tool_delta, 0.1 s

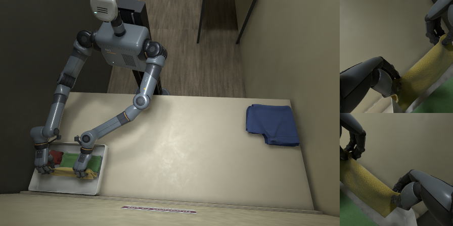R -725 1053 99, 4 89 -45, 6 -46 -89, 4, tips 18 39 122, 25 59 124, 6 61 124, -13 55 121. L -539 1056 82, -12 89 -43, 24 45 86, 4, tips 18 -39 122, 25 -59 124, 6 -60 124, -13 -55 121. Base. Camera 1196, -3 92 39, 100 4 0

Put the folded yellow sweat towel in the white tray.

R501489505503500500496t500509497i499492497m500496498r500500500 L502511505498500500496t500490497i499508497m500505498r500500500 B500500500
